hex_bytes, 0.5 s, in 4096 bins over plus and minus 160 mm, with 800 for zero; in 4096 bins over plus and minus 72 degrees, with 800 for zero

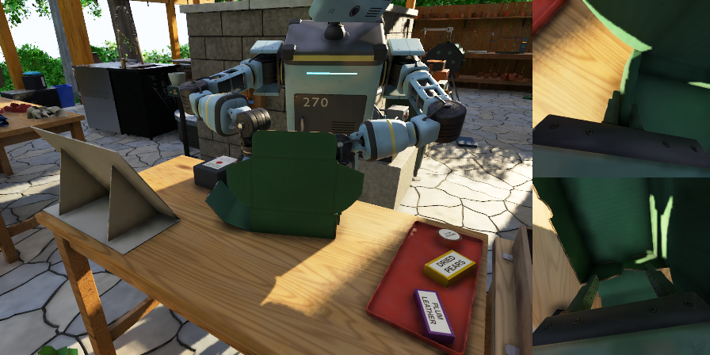R -36 427 829, 1 100 0, -16 0 -99, 81. L 186 487 771, -7 90 -44, -99 0 17, 9. Base. Camera 511, 0 42 91, 100 1 0

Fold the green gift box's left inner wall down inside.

8008008008008008004517DD7F58467FF7FC7FCEFC800800800
